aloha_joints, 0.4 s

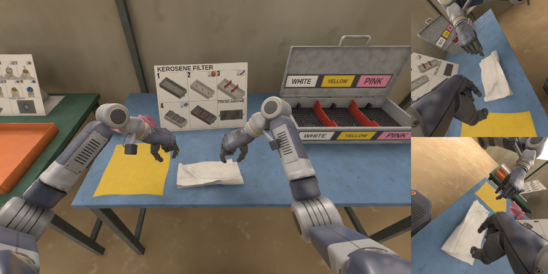R joints 14 48 -25 69 58 -104 -71, 525 -97 84, 0 0 -100, -8 100 0, 22, tips 15 21 124, 15 72 125, 7 44 74, -10 40 66, -22 39 59. L joints 43 59 -65 84 78 -79 -40, 524 135 103, 0 0 -100, -35 94 0, 18, tips 15 -24 124, 15 -70 126, 6 -44 74, -10 -40 66, -22 -39 59. Torso joints 553. Base. Head 0 45. Camera 116 0 616, 70 0 -71, 0 -100 0
[0.745, 1.032, -1.143, 1.458, 1.368, -1.374, -0.695, 0.18, 0.015, -0.024, 0.124, 0.015, -0.070, 0.126, 0.006, -0.044, 0.074, -0.010, -0.040, 0.066, -0.022, -0.039, 0.059, 0.240, 0.841, -0.435, 1.200, 1.007, -1.815, -1.238, 0.23, 0.015, 0.021, 0.124, 0.015, 0.072, 0.125, 0.007, 0.044, 0.074, -0.010, 0.040, 0.066, -0.022, 0.039, 0.059, 0.553, 0.000, 0.000, 0.000, -0.002, 0.786]

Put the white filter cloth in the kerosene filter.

[0.745, 1.030, -1.145, 1.457, 1.366, -1.372, -0.697, 0.17, 0.015, -0.024, 0.124, 0.015, -0.069, 0.126, 0.006, -0.044, 0.074, -0.010, -0.040, 0.066, -0.021, -0.039, 0.059, 0.197, 0.828, -0.471, 1.181, 1.005, -1.744, -1.211, 0.23, 0.015, 0.021, 0.124, 0.015, 0.072, 0.125, 0.007, 0.044, 0.073, -0.010, 0.040, 0.066, -0.021, 0.039, 0.059, 0.554, 0.000, 0.000, 0.000, -0.003, 0.786]
